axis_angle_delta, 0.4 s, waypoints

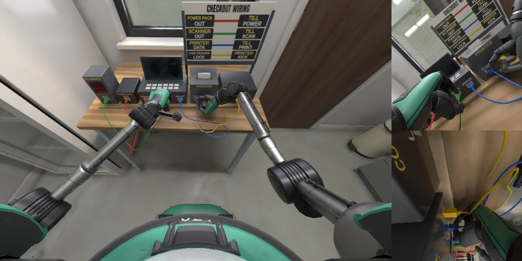R 624 -16 856, 63 75 -20, -31 0 -95, 1, tips 9 39 122, 16 65 127, 7 45 62, -10 43 56, -22 42 51. L 572 120 883, 50 -8 -86, -86 12 -50, 13, tips 15 -27 124, 15 -67 125, 6 -43 74, -10 -41 66, -21 -39 59. Base. Head 0 49. Camera 123 0 1305, 58 0 -82, 0 -100 0

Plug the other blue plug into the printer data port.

right position: -0.1 0.0 0.0; rotation: -0.31 0.35 0.88 0.1; gripper: 1.4; thumb: 0.4 -1.3 0.1; index: -0.1 0.6 -0.2; middle: 0.0 -0.1 0.4; ring: 0.0 -0.3 0.4; little: 0.1 -0.3 0.3
left position: 0.0 0.0 0.0; thumb: 0.0 0.0 0.0; index: -0.1 0.1 0.0; middle: 0.0 -0.1 0.0; ring: 0.0 0.0 0.0; little: 0.0 0.0 -0.1
base: 0.0 0.0 0.0
head: -0.1 -0.1
